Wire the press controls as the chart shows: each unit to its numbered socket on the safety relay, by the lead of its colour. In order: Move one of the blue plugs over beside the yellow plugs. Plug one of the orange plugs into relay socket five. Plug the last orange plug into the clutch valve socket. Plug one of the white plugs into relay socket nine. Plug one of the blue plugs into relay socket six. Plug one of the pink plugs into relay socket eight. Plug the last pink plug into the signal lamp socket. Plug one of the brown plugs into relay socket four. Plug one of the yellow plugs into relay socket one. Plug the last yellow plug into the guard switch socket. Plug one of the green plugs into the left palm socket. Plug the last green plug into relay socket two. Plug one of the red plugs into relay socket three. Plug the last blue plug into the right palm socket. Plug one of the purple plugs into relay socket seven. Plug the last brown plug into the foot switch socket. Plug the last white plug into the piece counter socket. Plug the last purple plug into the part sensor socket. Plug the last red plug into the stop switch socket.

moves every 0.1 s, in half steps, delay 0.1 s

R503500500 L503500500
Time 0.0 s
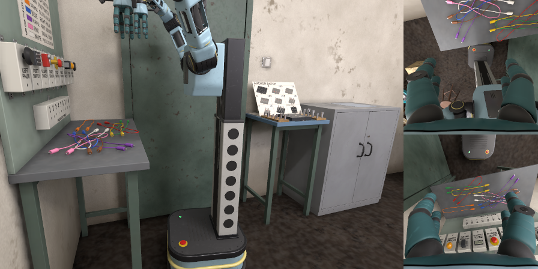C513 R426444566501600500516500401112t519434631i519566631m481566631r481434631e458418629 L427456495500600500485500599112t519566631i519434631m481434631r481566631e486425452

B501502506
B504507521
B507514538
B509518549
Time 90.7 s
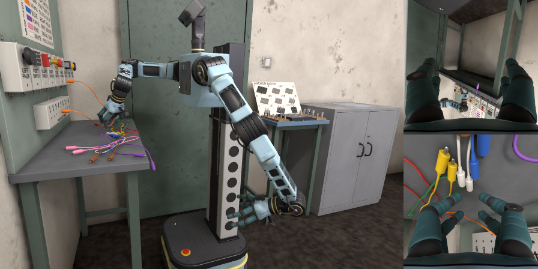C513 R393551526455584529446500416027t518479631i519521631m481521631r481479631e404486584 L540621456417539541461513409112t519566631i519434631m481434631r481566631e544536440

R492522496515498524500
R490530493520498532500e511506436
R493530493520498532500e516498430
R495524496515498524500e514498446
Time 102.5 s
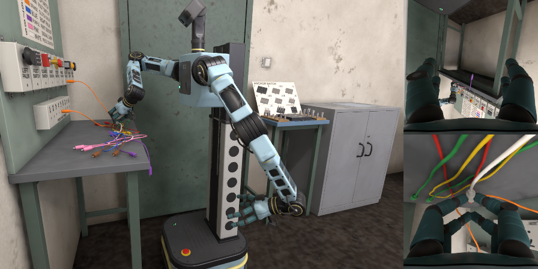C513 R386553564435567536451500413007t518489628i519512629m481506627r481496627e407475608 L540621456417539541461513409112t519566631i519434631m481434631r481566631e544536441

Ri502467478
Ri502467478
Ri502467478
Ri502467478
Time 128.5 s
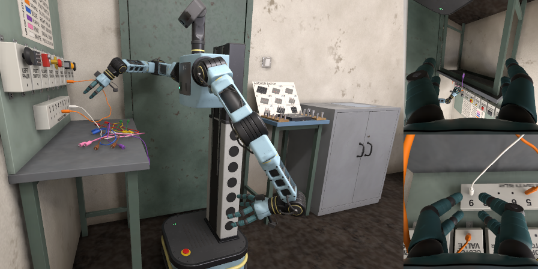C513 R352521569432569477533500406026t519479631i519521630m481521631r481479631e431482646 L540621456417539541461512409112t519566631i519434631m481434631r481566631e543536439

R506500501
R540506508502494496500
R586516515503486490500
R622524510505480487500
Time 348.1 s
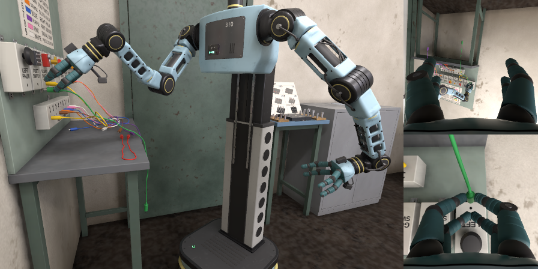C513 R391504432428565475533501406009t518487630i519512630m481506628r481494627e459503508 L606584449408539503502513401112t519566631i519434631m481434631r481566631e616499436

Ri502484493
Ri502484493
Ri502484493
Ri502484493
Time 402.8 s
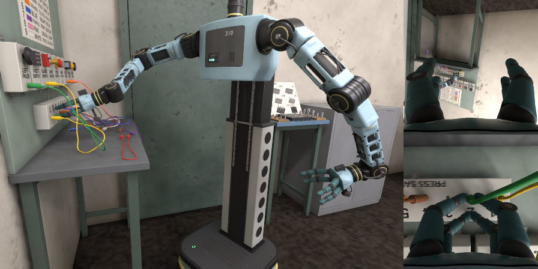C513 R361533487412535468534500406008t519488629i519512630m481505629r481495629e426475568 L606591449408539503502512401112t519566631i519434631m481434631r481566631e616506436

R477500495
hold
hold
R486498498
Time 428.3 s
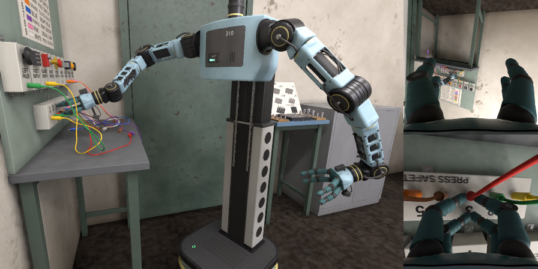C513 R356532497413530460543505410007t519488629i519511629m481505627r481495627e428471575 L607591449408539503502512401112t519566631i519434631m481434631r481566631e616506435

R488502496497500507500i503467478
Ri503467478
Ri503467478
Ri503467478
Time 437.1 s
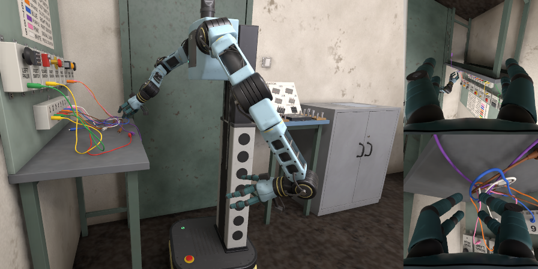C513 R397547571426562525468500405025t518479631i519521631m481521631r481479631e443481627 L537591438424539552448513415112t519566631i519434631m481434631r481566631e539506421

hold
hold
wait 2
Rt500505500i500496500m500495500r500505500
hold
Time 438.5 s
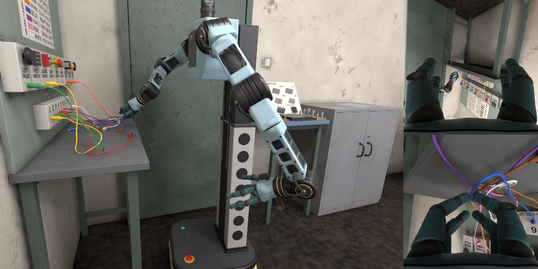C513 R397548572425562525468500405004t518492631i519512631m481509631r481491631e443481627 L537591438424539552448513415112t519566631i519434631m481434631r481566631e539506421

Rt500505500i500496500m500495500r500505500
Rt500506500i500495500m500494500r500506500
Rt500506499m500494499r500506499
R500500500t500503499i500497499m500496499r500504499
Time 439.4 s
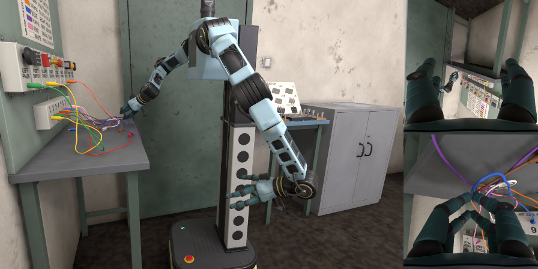C513 R397548571425562525468500405000t518495632i519510632m481505632r481495632e443481627 L537591438424539552448513415112t519566631i519434631m481434631r481566631e539506421

hold
R503500500
R519498496498504494500
R536494492498506490500
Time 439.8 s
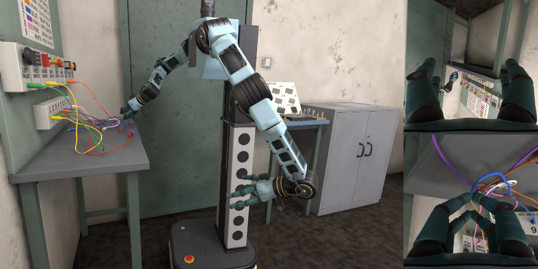C513 R397548571425562525468500405000t518495632i519510632m481505632r481496632e443481627 L537591438424539552448513415112t519566631i519434631m481434631r481566631e539506421

R548492488495510486500
R551490486494512485500
R550490474493516483500
R548490464493520483500
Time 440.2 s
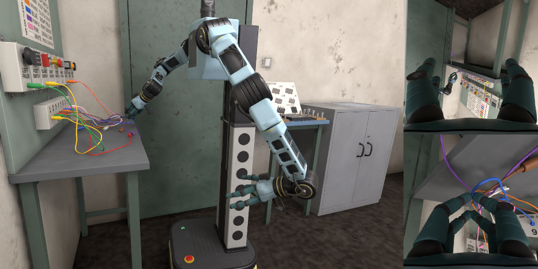C513 R405547569433569527462500407000t518495632i519510632m481505632r481495632e443482626 L537591438424539552448513415112t519566631i519434631m481434631r481566631e539506421

R545492453493522483500
R542492448491524484500
R536492447492522486500e472524444
R531494446492522489500e474522442
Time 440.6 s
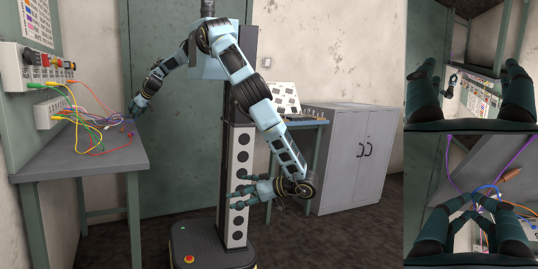C513 R413546561444576532450500413000t518495632i519510632m481505632r481495632e439486619 L537591438424539552448513415112t519566631i519434631m481434631r481566631e539506421

R524494444493520490500
R520496442493518490500
R516496442494516492500e479514436
R514496446495514493500e477502440
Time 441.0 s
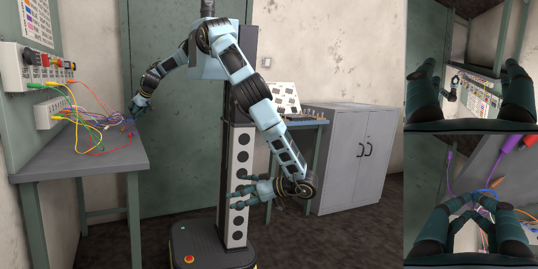C513 R418545551453581535440500420000t518495632i519510632m481505632r481495632e435491608 L537591438424539552448513415112t519566631i519434631m481434631r481566631e539506421

R511496463497510495500e482496457
hold
hold
R501500502498500501500
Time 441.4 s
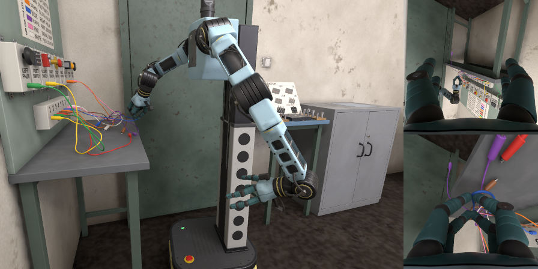C513 R419545544458583537435501424000t518495632i519510632m481505632r481495632e432491600 L537591438424539552448513415112t519566631i519434631m481434631r481566631e539506421

hold
hold
hold
hold
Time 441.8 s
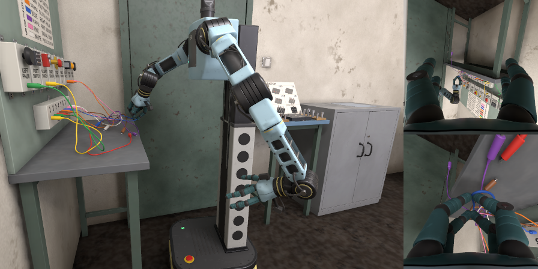C513 R419545544457583536435500424000t518495632i519510632m481505632r481495632e432491600 L537591438424539552448513415112t519566631i519434631m481434631r481566631e539506421

hold
hold
Rt500529480
R501498502t500522485i500467478m500469477r500531477
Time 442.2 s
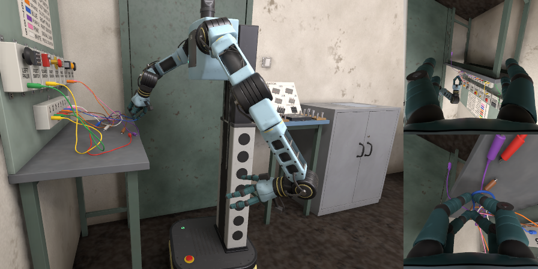C513 R419545544457583536435500424000t518495632i519510632m481505632r481495632e432491600 L537591438424539552448513415112t519566631i519434631m481434631r481566631e539506421

Rt500504494i500487492m500491492r500509492e494490499
Rt500488499i500507499m500512499r500488499
Rt500485500i500512500m500516500r500484500
Rt500484501i500514501r500485501
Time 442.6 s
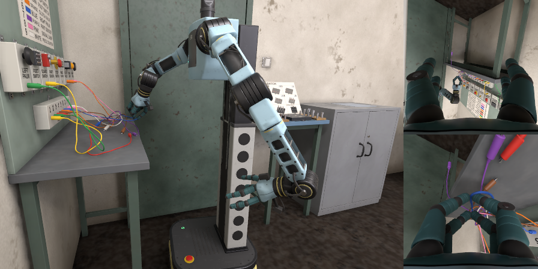C513 R419545544457583536435500424005t518489630i519511630m481508630r481492630e431490600 L537591438424539552448513415112t519566631i519434631m481434631r481566631e539506421

Rt500492500i500512500
Ri500508500m500504500
Rt500501500
hold
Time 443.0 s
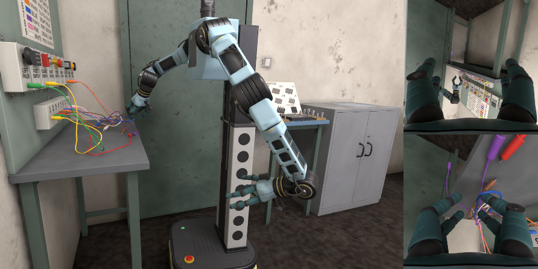C513 R419545544457583536435500424032t518478631i519526631m481521631r481479631e431490599 L537591438424539552448513415112t519566631i519434631m481434631r481566631e539506421

Ri500500499e494490499
Ri500498500
R501498502i500497500e489480495
R496488505502500503500i500497501e485472493
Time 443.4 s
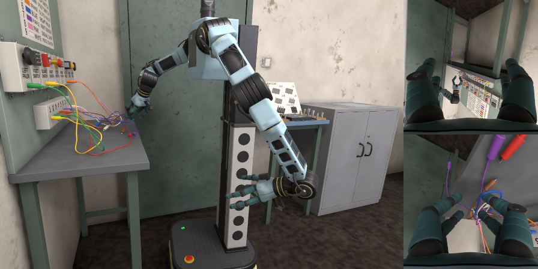C513 R419545544457583536435500424031t518479631i519526631m481521631r481479631e431489599 L537591438424539552448513415112t519566631i519434631m481434631r481566631e539506421

R491474509505500507500i500496500e481460491
R483466514507500507500e481454494
R477468519507500507500i500497500e482448498
R467476526507498507500i500497500e486448508
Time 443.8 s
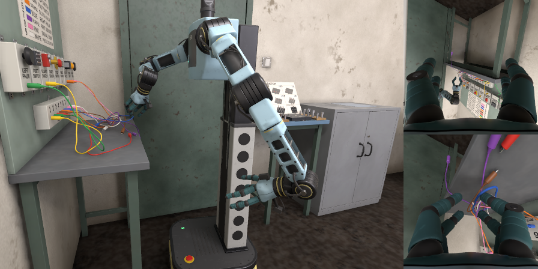C513 R416540546454580539436500424027t518479631i519522631m481521631r481479631e427480598 L537591438424539552448513415112t519566631i519434631m481434631r481566631e539506421

R459484532505496507500i500499500e491448519
R453490538503496505500e496448525
R453492538502496503500e500456532
R465492530e503472525
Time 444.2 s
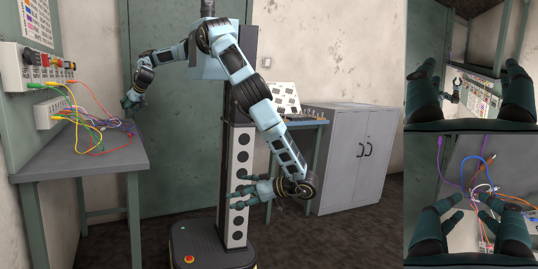C513 R409538551450577540437500422026t518479631i519521631m481521631r481479631e426473601 L537591438424539552448513415112t519566631i519434631m481434631r481566631e539506421

R483496517
hold
hold
hold
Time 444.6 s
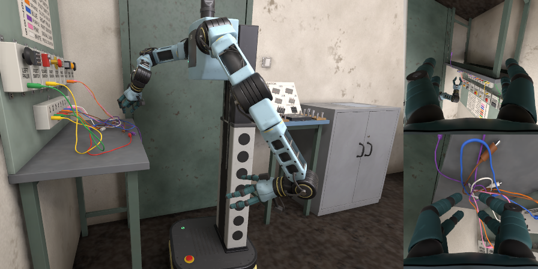C513 R406537554450577540438500422026t518479631i519521631m481521631r481479631e426470604 L537591438424539552448513415112t519566631i519434631m481434631r481566631e539506421

hold
hold
hold
hold
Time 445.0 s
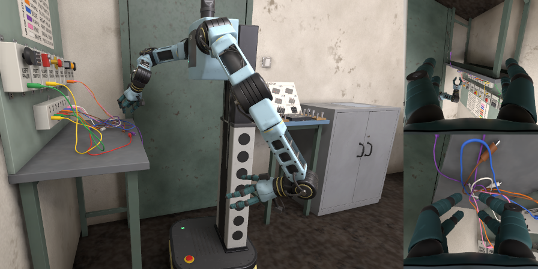C513 R406537554450577540438500422026t518479631i519521631m481521631r481479631e426470604 L537591438424539552448513415112t519566631i519434631m481434631r481566631e539506421

hold
hold
hold
hold
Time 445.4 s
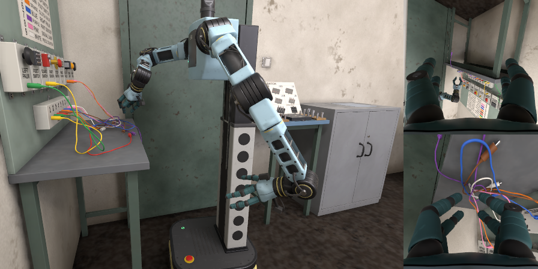C513 R406537554450577540438500422026t518479631i519521631m481521631r481479631e426470604 L537591438424539552448513415112t519566631i519434631m481434631r481566631e539506421

hold
hold
hold
hold
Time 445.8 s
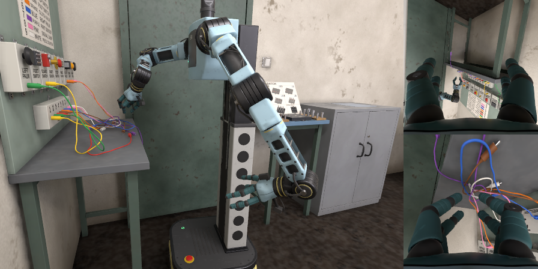C513 R406537554450577540438500422026t518479631i519521631m481521631r481479631e426470604 L537591438424539552448513415112t519566631i519434631m481434631r481566631e539506421

hold
hold
hold
hold
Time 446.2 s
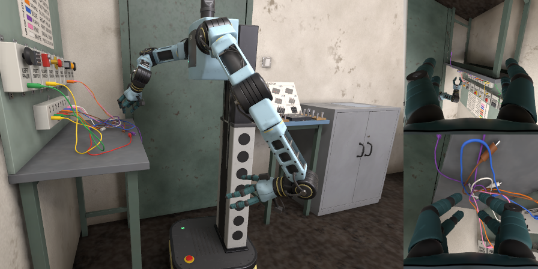C513 R406537554450577540438500422026t518479631i519521631m481521631r481479631e426470604 L537591438424539552448513415112t519566631i519434631m481434631r481566631e539506421

hold
hold
hold
hold
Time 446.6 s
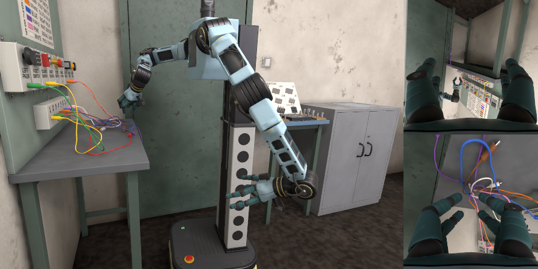C513 R406537554450577540438500422026t518479631i519521631m481521631r481479631e426470604 L537591438424539552448513415112t519566631i519434631m481434631r481566631e539506421

R494510516502500503500
R488522531503500505500
R483532542503500505500
R482534544503500505500
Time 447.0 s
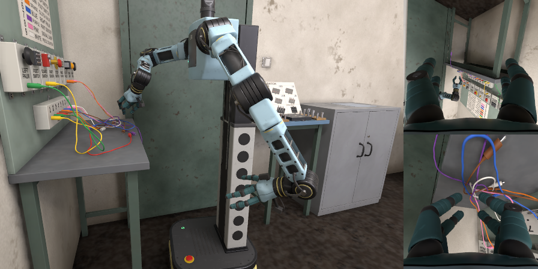C513 R404539557449575541438500422026t518479631i519521631m481521631r481479631e427470605 L537591438424539552448513415112t519566631i519434631m481434631r481566631e539506421

R482534544505500507500
R484532540505500507500
R491520529
R496510515
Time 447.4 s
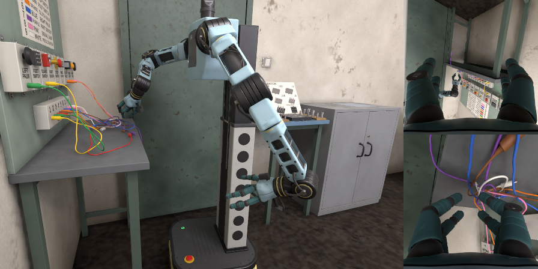C513 R401545564446572543438500422026t518479631i519521631m481521631r481479631e429472609 L537591438424539552448513415112t519566631i519434631m481434631r481566631e539506421

hold
hold
hold
R503512500501500502500
R502526499502500503500
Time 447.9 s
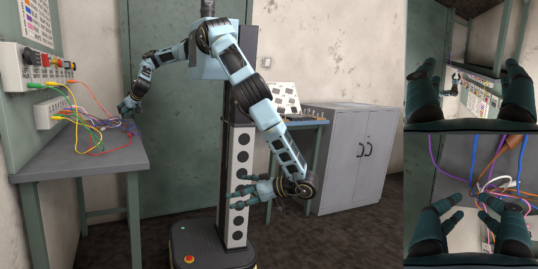C513 R401546565446572543438500422026t518479631i519521631m481521631r481479631e429472610 L537591438424539552448513415112t519566631i519434631m481434631r481566631e539506421

R502534499503500505500
R502534499e495516479
R502524499
R503512500501498502500
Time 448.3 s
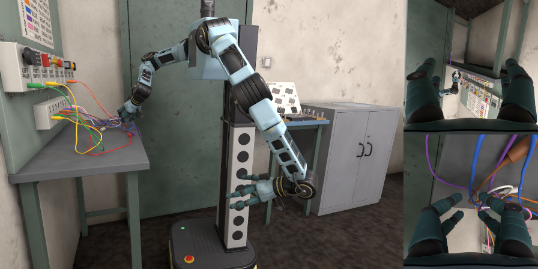C513 R401552565444570545437500422026t518479631i519521631m481521631r481479631e429475607 L537591438424539552448513415112t519566631i519434631m481434631r481566631e539506421

hold
hold
hold
Rt500506500i500495500m500495500r500506500
hold
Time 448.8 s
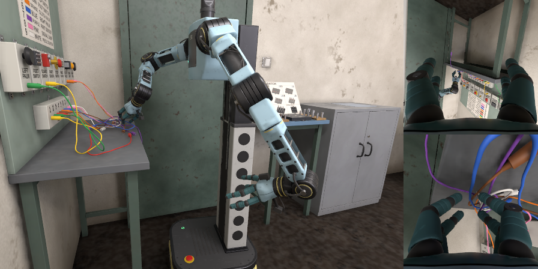C513 R401553565443569545438500421026t518479631i519521631m481521631r481479631e428476606 L537591438424539552448513415112t519566631i519434631m481434631r481566631e539506421

Rt500506500i500495500m500495500r500506500
Rt500506500i500495500m500495500r500506500
Rt500506500i500495500m500495500r500506500
Rt500506500i500495500m500495500r500506500
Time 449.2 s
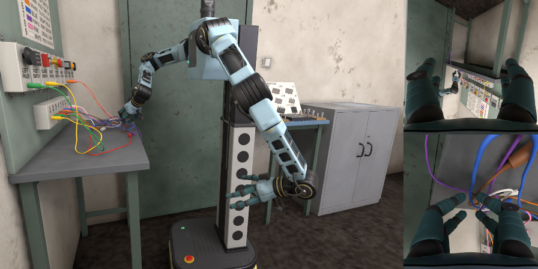C513 R401553565443569545438500421014t518485631i519516631m481516631r481485631e428476606 L537591438424539552448513415112t519566631i519434631m481434631r481566631e539506421

Rt500506500i500495500m500495500r500506500
Rt500506500i500495500m500495500r500506500
Rt500506500i500495500m500495500r500506500
Rt500506500i500494500m500495500r500506500
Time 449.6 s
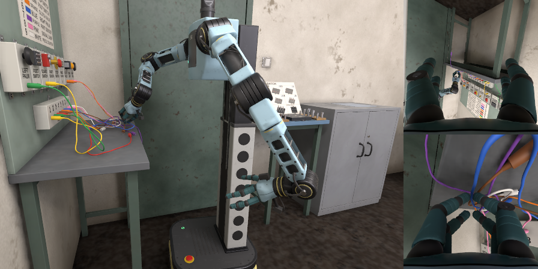C513 R401553565443569545438500421002t518493632i519511632m481509631r481493631e428476606 L537591438424539552448513415112t519566631i519434631m481434631r481566631e539506421

Rt500507499i500493499m500495500r500506500
Rt500504499i500494499m500494500
Ri500497498m500493499r500505499
Rt500506498i500493498m500495498r500505498
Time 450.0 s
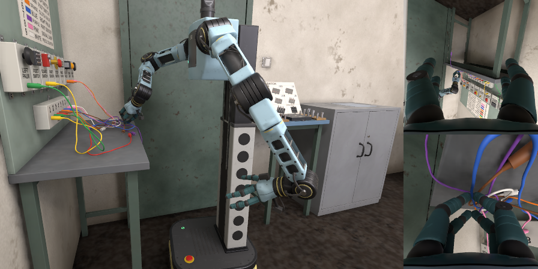C513 R401553565443569545438500421000t518494633i519510633m481508633r481495633e428476606 L537591438424539552448513415112t519566631i519434631m481434631r481566631e539506421

R501500502t500516492i500479490m500481490r500520489
Rt500525485i500465478m500468478r500533476
Rt500531479i500458468m500461468r500541466
Rt500529480r500540467
R503500500m500462469
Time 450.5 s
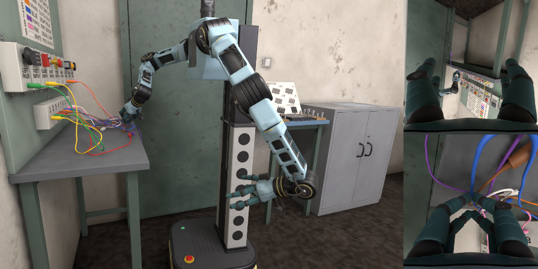C513 R401553565443569545438500421000t519497632i519508632m481506632r481496632e428476606 L537591438424539552448513415112t519566631i519434631m481434631r481566631e539506421

R513500494496498498500i500461470
R527498486494498495500
R535496480494496492500
R538496478494494492500
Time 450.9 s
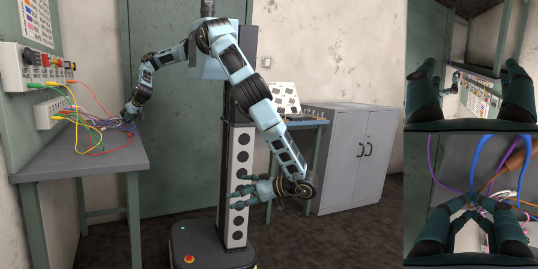C513 R403553563444571543439500421000t519497632i519508632m481506632r481496632e428476606 L537591438424539552448513415112t519566631i519434631m481434631r481566631e539506421

R540496477494494492500
R538496478493494490500
R538496478493494490500
R538498478493494490500
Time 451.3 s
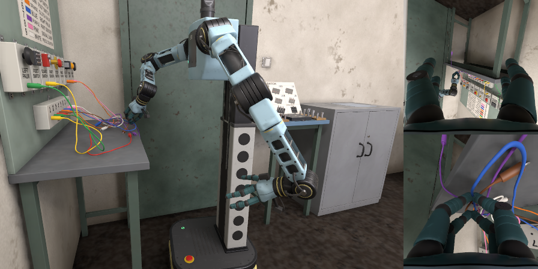C513 R410552558447576538442500419000t519497632i519508632m481506632r481496632e428477605 L537591438424539552448513415112t519566631i519434631m481434631r481566631e539506421

R538498478493494490500
R538498478493494490500
R541498478493494490500e497500492
R541498478493492490500
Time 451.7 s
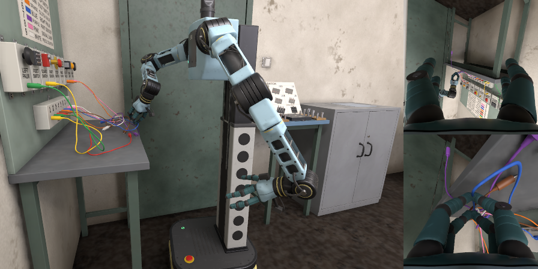C513 R416552555450580534445500417000t519497632i519508632m481506632r481496632e428478605 L537591438424539552448513415112t519566631i519434631m481434631r481566631e539506421

R540498477493492490500
R537500479493492490500
R525500487
hold
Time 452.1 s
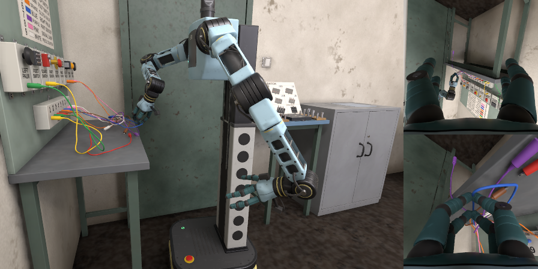C513 R423552550453584528449500414000t519497632i519507632m481506632r481496632e428478603 L537591438424539552448513415112t519566631i519434631m481434631r481566631e539506421

R504498499
hold
hold
R501500502
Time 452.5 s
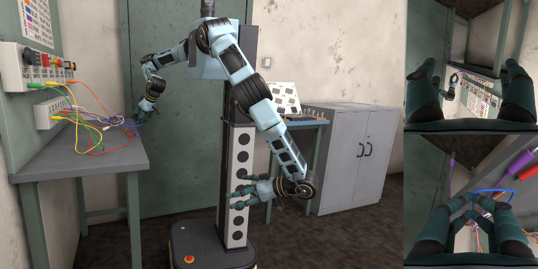C513 R424552549454585527450500414000t519497632i519507632m481506632r481496632e428478603 L537591438424539552448513415112t519566631i519434631m481434631r481566631e539506421

hold
hold
hold
hold
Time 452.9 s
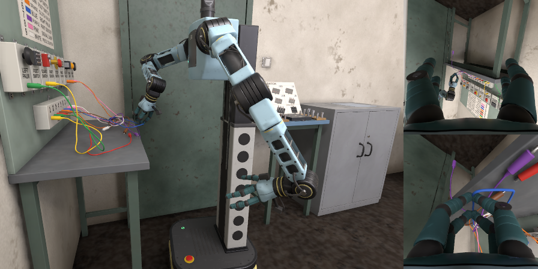C513 R424552549454585527450500414000t519497632i519507632m481506632r481496632e428478603 L537591438424539552448513415112t519566631i519434631m481434631r481566631e539506421

hold
hold
hold
hold
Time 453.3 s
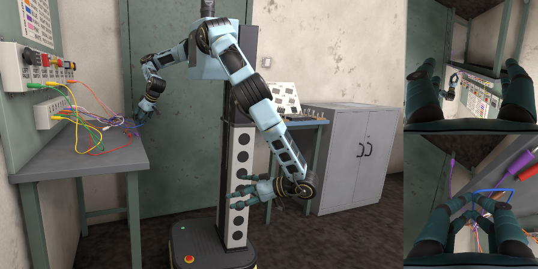C513 R424552549454585527450500414000t519497632i519507632m481506632r481496632e428478603 L537591438424539552448513415112t519566631i519434631m481434631r481566631e539506421

hold
hold
hold
hold
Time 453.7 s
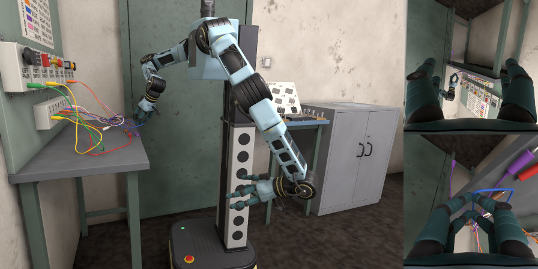C513 R424552549454585527450500414000t519497632i519507632m481506632r481496632e428478603 L537591438424539552448513415112t519566631i519434631m481434631r481566631e539506421

hold
hold
hold
hold
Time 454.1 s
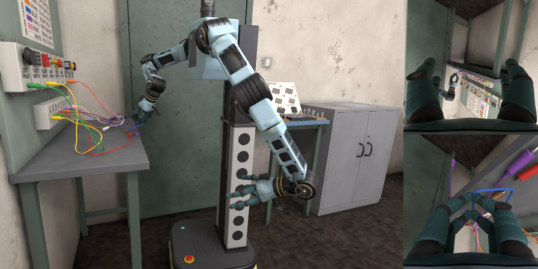C513 R424552549454585527450500414000t519497632i519507632m481506632r481496632e428478603 L537591438424539552448513415112t519566631i519434631m481434631r481566631e539506421

hold
hold
hold
hold
